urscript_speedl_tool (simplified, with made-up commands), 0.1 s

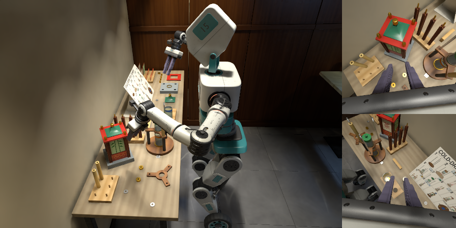R -52 693 1534, -38 87 -33, -66 0 75, 28. L -230 808 994, -40 87 30, 60 0 80, 38. Base. Camera 1060, -2 56 83, 100 3 0

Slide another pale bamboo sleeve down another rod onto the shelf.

right: speedl(in_tool([0.000, 0.000, 0.000, 0.00, 0.00, 0.00]), a=5)
right: rq_move(199)
left: speedl(in_tool([0.054, -0.189, 0.121, 0.36, 0.02, -0.62]), a=5)
left: rq_move(180)
set_base([0.000, 0.000, 0.00])
